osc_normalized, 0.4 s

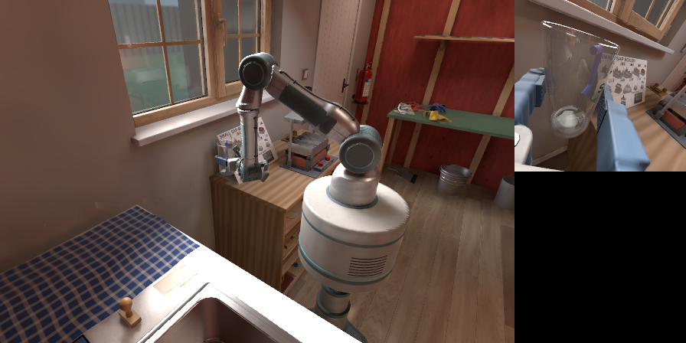R 438 403 258, 95 24 -18, 24 -97 0, 77. Base. Camera -742 401 822, 87 -8 -48, -8 -100 1

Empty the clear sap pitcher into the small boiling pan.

[-0.444, 0.712, 0.017, -0.011, -0.002, 0.374, -0.50, 0.000, 0.000, 0.000]
